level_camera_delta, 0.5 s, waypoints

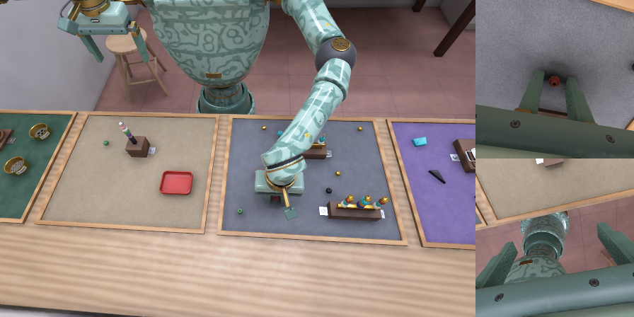R -311 399 528, 0 100 0, -100 0 6, 110. L 72 643 237, 1 100 0, -100 1 7, 30. Base. Camera 657, -4 87 49, 100 5 0

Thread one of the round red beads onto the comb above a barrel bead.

R500500500 L500500500500500500470 B500500500
